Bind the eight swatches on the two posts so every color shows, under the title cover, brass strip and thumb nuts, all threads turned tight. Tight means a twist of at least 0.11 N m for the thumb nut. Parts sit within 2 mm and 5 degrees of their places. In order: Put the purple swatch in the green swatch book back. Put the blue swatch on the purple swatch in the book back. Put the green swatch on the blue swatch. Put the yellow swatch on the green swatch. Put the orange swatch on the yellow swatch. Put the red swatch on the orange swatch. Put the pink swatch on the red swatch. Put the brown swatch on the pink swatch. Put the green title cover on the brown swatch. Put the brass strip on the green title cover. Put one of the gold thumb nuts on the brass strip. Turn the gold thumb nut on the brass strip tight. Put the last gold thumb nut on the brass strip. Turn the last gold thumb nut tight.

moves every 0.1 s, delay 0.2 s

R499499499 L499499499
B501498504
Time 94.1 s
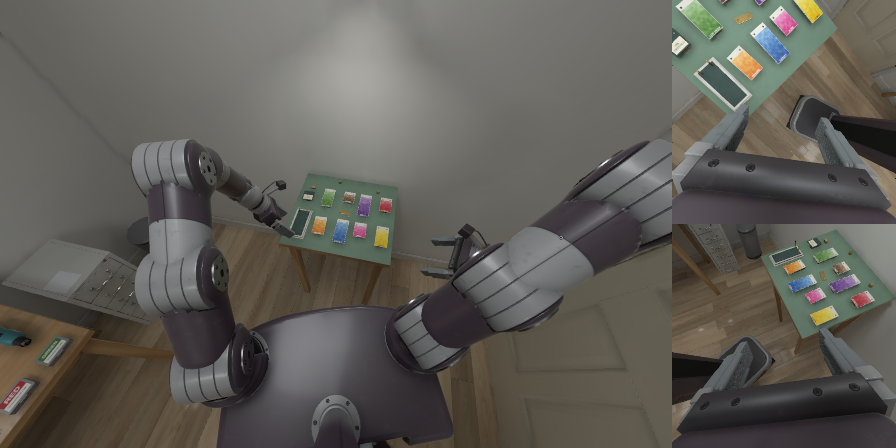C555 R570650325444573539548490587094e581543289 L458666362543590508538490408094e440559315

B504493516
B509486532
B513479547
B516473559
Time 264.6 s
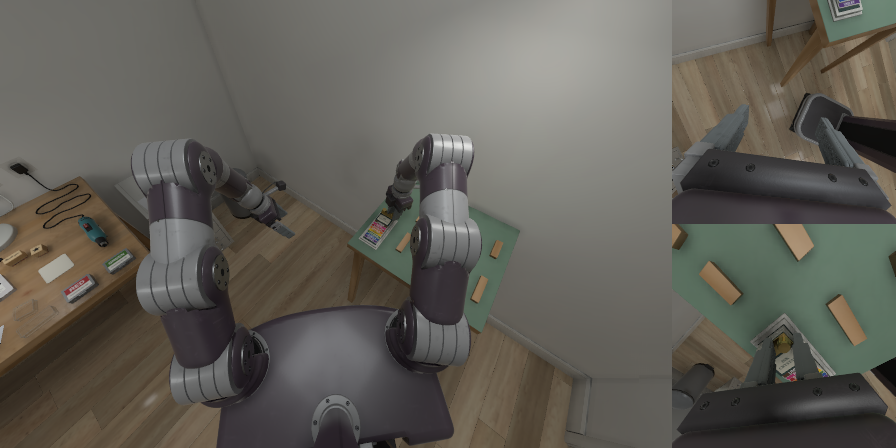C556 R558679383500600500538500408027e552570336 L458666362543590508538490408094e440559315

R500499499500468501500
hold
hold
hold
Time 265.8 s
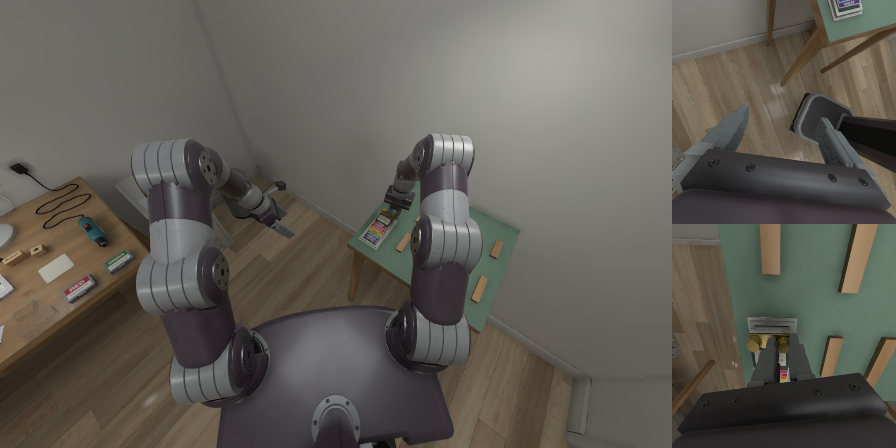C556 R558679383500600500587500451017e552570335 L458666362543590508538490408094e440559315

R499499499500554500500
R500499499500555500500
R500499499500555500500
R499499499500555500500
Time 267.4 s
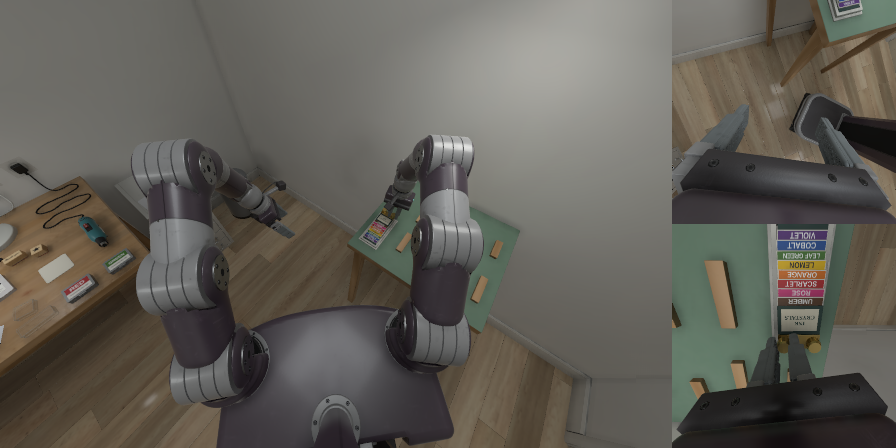C556 R558679383500600500411500546017e552571335 L458666362543590508538490408094e440559315

R500500499500555499500
R500500499501554500500
R500499499501554500500
R500499499500554500500
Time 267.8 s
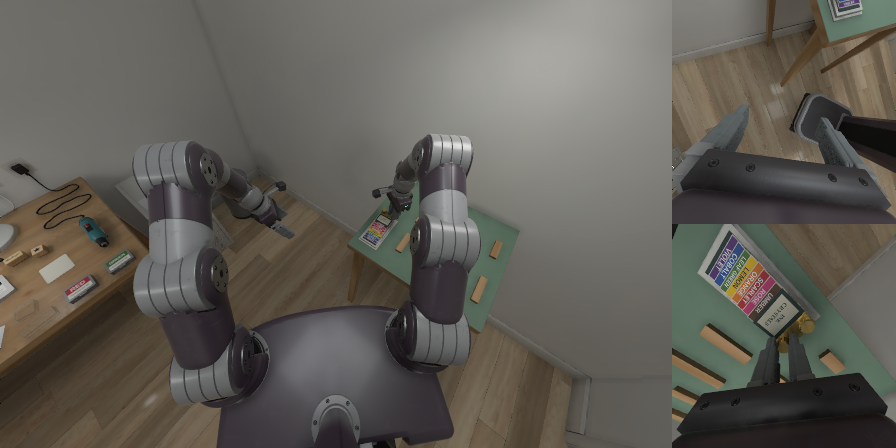C556 R558679383500600500481500598017e552571336 L458667362543590508538490408094e440560315

R500499499500543500500
R500499499500522500500
hold
hold
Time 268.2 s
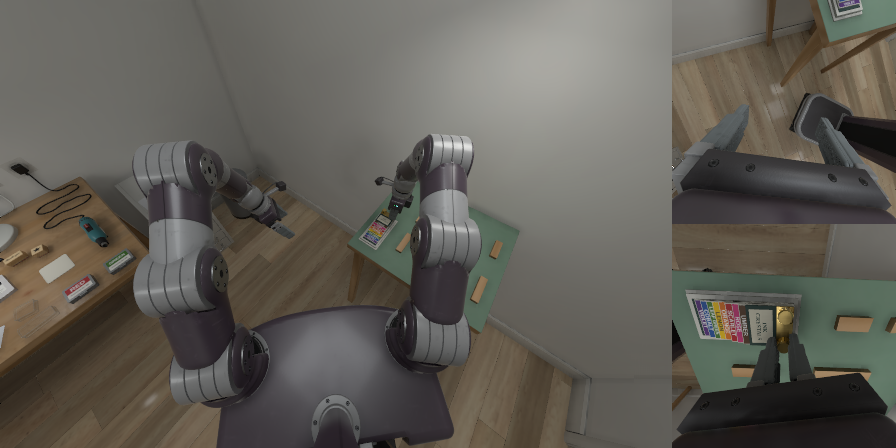C556 R558679383500600500543500590017e552571336 L458667362543590508538490408094e440560315

R500499499500477500510
R500499499500455500509
R499499499500447500500
R499499499500446500500
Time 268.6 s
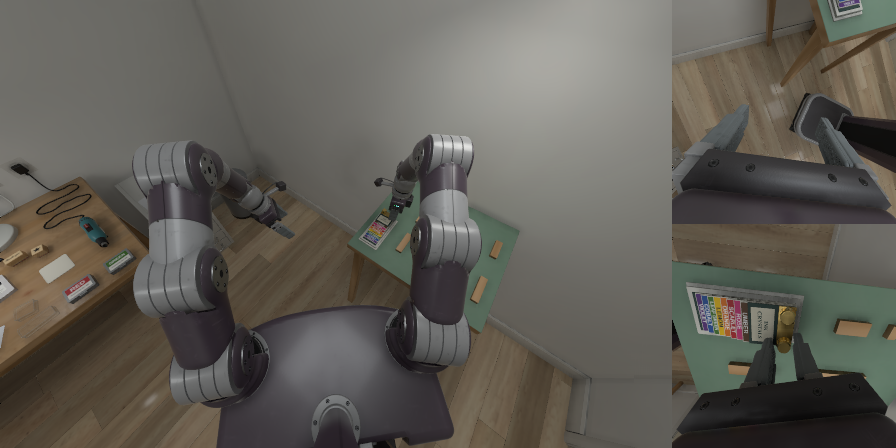C556 R558679383500600500536500593027e552571336 L458667362543590508538490408094e440560315

R500499499500445500500
R500499499500445500500
R500499499500445500500
R500499499500445500500
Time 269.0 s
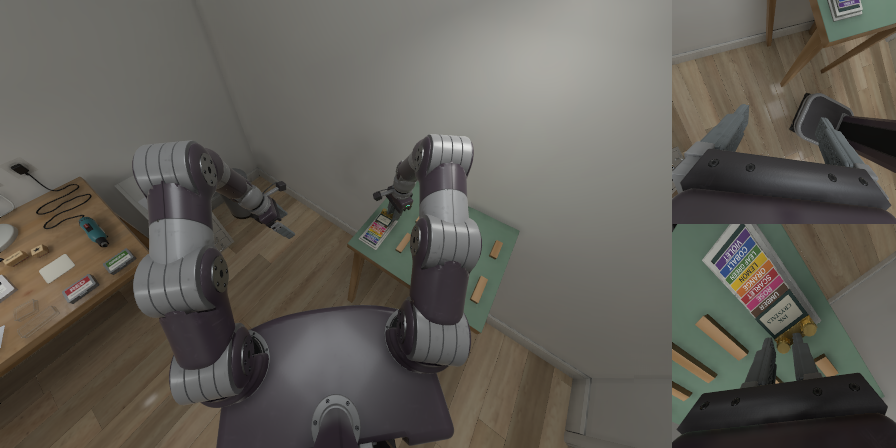C556 R558679383500600500451500587026e552571336 L458667362543590508538490408094e440560314

R500499499500446500500
R500499499499445500500
R500499499499446500500
R500499499500446501500
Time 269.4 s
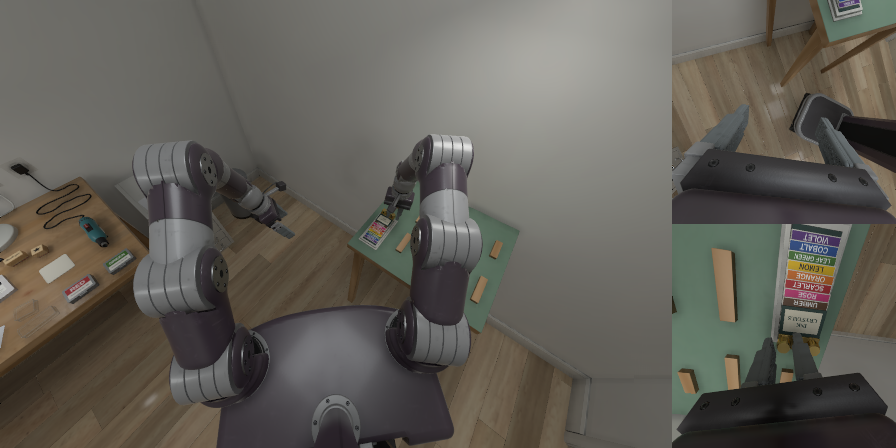C556 R558679383500600500403500524026e552571336 L458667362543590508538490408094e440560315

R500499499500446501500
R500499499500446500500
R499499499500446500500
R499499499500445500500
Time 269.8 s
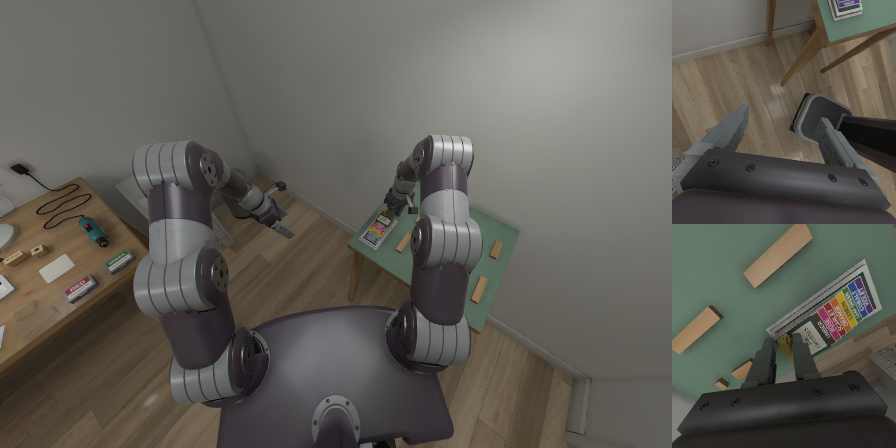C556 R558679383500600500415500448026e552571336 L458667362543590508538490408094e440560315

R500499499500445500500
R500499499500445500500
R500499499500445500500
R500499499500445500500
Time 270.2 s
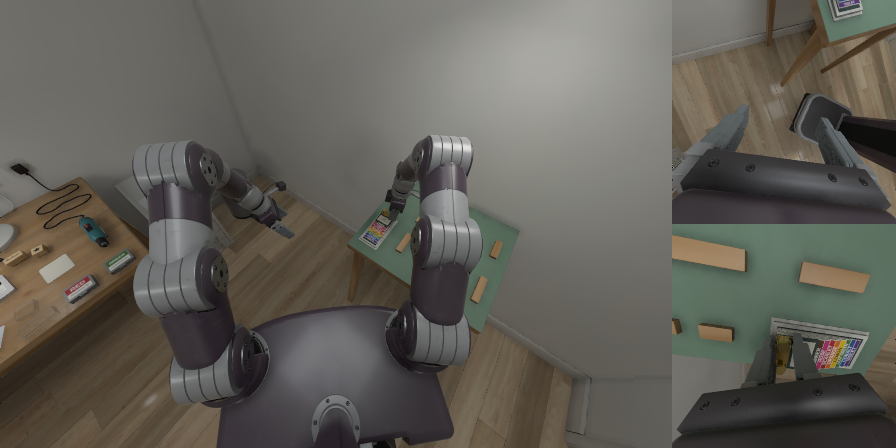C556 R558679383500600500478500402026e552571336 L458667362543590508538490408094e440560314

R500499499500446501500
R500499499500446501500
R500499499500445500500
R500499499501449500500
